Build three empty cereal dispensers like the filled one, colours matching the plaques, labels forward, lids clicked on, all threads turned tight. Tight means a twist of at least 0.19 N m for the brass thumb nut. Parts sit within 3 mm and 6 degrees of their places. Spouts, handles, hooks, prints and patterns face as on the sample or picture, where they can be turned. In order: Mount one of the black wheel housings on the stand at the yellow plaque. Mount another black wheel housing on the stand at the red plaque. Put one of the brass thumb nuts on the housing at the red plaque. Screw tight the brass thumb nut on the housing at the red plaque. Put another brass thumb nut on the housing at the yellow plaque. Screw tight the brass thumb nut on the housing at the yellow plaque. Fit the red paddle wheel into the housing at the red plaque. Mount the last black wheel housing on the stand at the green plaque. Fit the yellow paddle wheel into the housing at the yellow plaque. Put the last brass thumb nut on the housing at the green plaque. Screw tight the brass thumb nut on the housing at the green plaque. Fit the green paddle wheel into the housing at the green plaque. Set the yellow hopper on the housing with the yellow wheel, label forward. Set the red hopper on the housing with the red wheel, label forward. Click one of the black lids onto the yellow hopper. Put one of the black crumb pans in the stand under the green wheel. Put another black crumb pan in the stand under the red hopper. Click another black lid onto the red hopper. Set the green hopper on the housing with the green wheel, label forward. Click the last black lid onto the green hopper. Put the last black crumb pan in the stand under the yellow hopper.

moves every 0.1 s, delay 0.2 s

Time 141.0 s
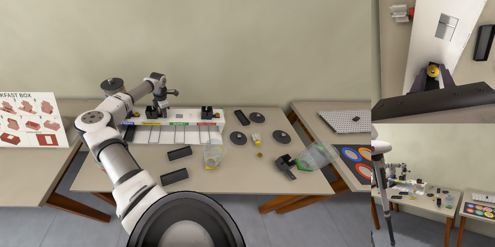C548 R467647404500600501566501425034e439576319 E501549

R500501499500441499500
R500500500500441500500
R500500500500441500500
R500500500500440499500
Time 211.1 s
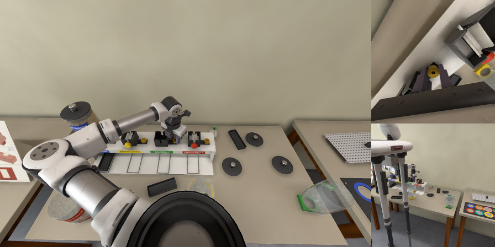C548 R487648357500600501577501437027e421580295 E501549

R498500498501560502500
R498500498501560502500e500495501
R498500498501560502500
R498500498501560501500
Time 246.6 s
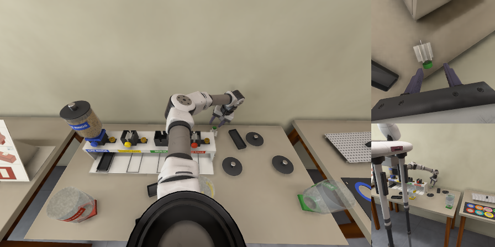C548 R545665403470595509409468525050e496582344 E501549

hold
R502509501
R503518501500500501500
R503525501
R502526501
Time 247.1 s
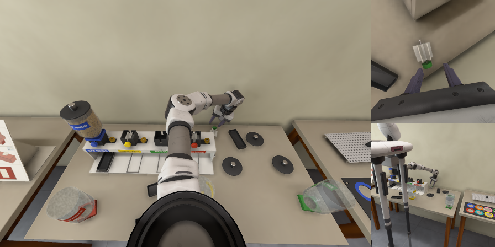C548 R545666403470595509409468525050e497582344 E501549

R501523500
R500517500
R500508500
hold
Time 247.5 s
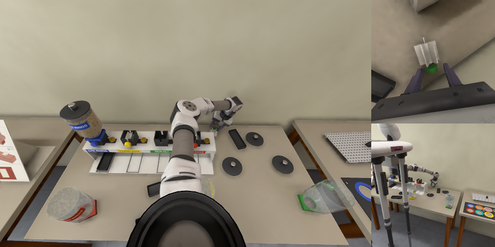C548 R546676404469595509409468525050e501588344 E501549

R501502500
R501502500500500500475
hold
hold
hold
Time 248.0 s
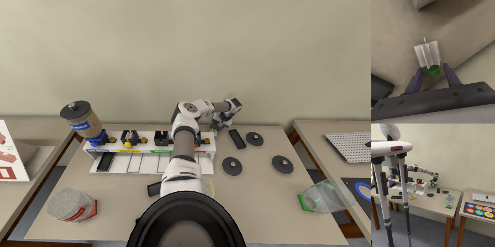C548 R546678404469595509409468525043e501590344 E501549

hold
hold
R499499500501500500496
hold
R500499500500500500500
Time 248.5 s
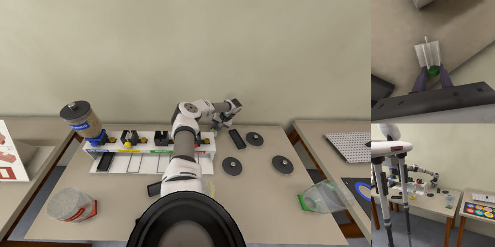C548 R546678404469595509409468525028e501590343 E501549

hold
hold
R500490500
R500480499500499500500
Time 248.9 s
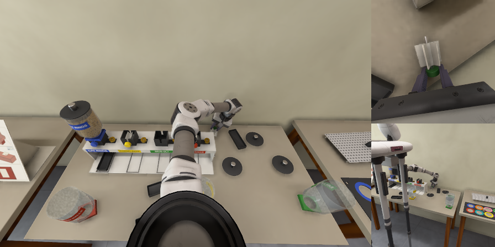C548 R546678404469595509409468525028e501590343 E501549

R503473495501495498500
R506474488502490496500
R509470479503486494500
R510466471503485493500e474484499
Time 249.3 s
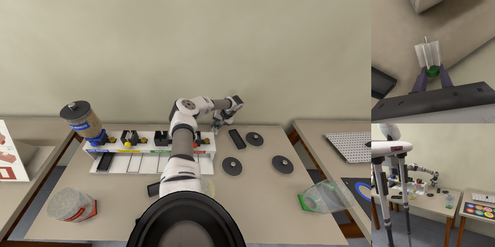C548 R547672403470595509408468523028e499586344 E501549

R507463465503484493500e469482497
R502462463503483493500
R495463462502482493500
R489463463501482492500
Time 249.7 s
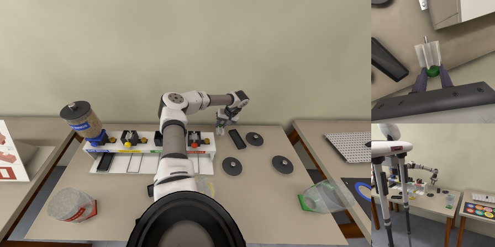C548 R550659392477597509403476502028e489579343 E501549

R483464465501481492500
R477466466501481493500
R472468468500481493500
R467471470500481493500
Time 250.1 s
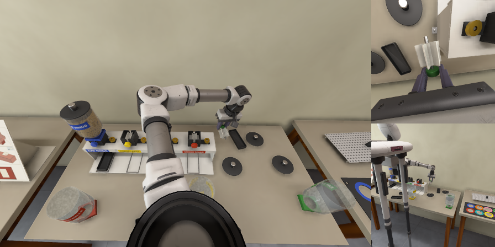C548 R545642375486599508404489473028e469568338 E501549

R463473473499481492500
R460475475499481492500
R458477478499481493500
R456480480499481493500
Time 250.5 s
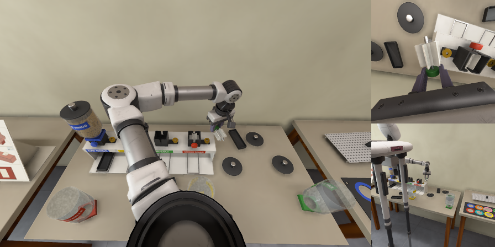C548 R532630363495600506414499449028e449563326 E501549

R454483483498481493500
R452485485498481493500
R451488486497481493500e463506450
R451490487497482493500e466510448
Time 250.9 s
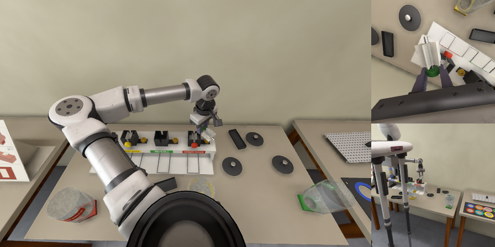C548 R516623356503600505428505430028e434562312 E501549

R450493489497482494500
R449496491497482494500
R449501492496482494500
R450506494496482494500
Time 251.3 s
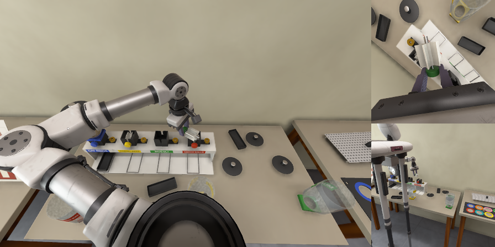C548 R496619350511599503450509414028e420565291 E501549

R457514495495483494500
R466519497495484495500
R481521499495484495500
R493519500495481495500
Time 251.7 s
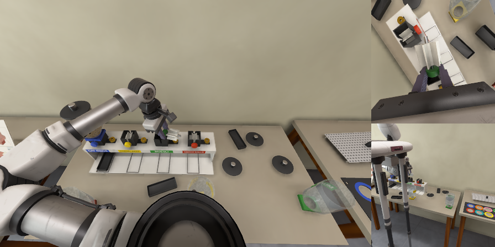C548 R476621347520598502474507404028e414570272 E501549

R499513500491468497500
R500505500487454499500
R500500500485446500500
R500499500484444500500
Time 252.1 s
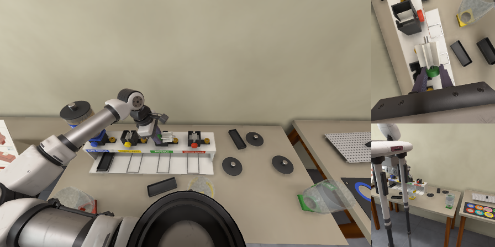C548 R471629346526596500505499400028e413574267 E501549

R500499500484443499500
R500500500484443499500
R500500500484443500500
R500500500485447500500
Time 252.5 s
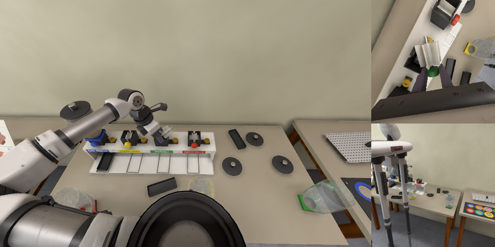C548 R471629346527596500579478443028e413565267 E501549

R500500500491465500500
hold
hold
R500500500500500500500
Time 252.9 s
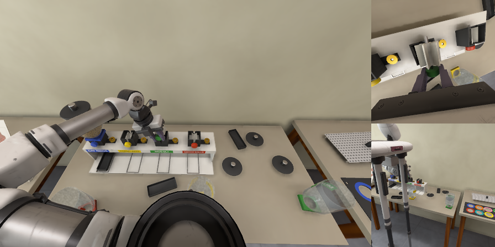C548 R471629346526596501596474501028e414560267 E501549

hold
R500501500
R500508500499500500500
R500515500499499500500
R500520500499499500500
R500521500
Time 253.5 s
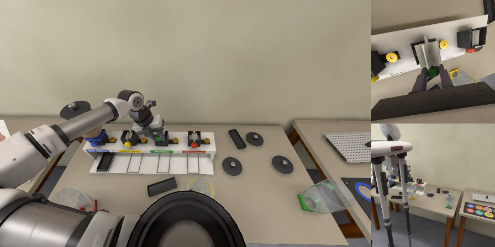C548 R471630346526596501596474503028e414560268 E501549

R500521500
R500521500
R501519500
R501515499
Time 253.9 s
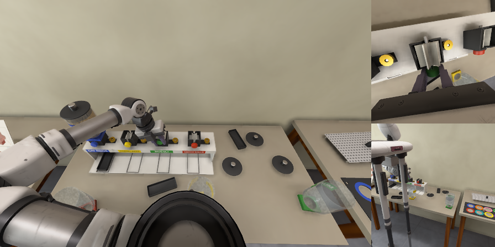C548 R471639346526596500596474504028e414565269 E501549

R500508499
hold
R500501500
hold
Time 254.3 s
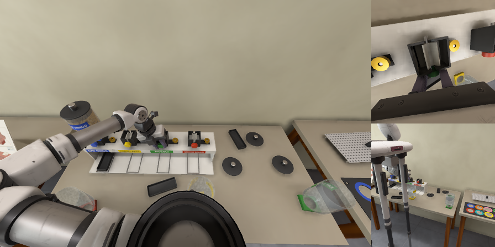C548 R471645346526596500596474504028e413567270 E501549

R501501500
R502501500
R503501500500499500512
R503501500
R503501500
hold
